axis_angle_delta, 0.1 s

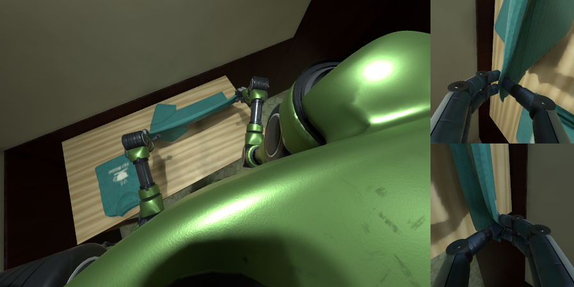R 536 -483 240, 78 -5 -62, 62 -4 78, 0, tips 0 -9 144, 12 3 146, -12 3 146. L 569 123 239, 78 -5 -63, -63 4 -78, 0, tips 0 7 145, 12 -10 147, -12 -10 147. Base. Camera 81 -31 975, 31 -19 -93, -52 -85 0

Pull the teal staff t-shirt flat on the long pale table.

right position: 0.8 -0.1 1.5; rotation: -0.18 -0.98 0.03 1.5; thumb: 0.0 2.6 -1.6; index: 0.0 -2.1 -1.2; middle: 0.0 -2.1 -1.2
left position: 0.9 0.0 1.5; rotation: 0.07 -1.00 0.00 1.7; thumb: 0.0 -2.9 -1.9; index: 0.0 2.3 -1.2; middle: 0.0 2.4 -1.2
